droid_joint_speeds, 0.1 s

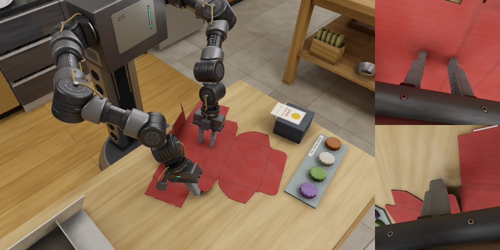R joints 97 36 -119 79 -43 -2 28, 697 -307 29, 43 14 -89, -85 -27 -45, 0. L joints 98 -12 -121 64 -47 18 101, 580 -106 17, 8 -25 -96, 96 29 0, 35. Torso joints 657. Base. Camera 1061 -727 938, -47 50 -73, 76 65 -3

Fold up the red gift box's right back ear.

[-0.04, 0.04, 0.12, 0.00, 0.03, 0.23, 0.07, 1.00, 0.00, -0.01, 0.00, -0.01, -0.01, 0.00, 0.01, 0.67, 0.000, 0.000, 0.000, 0.00]
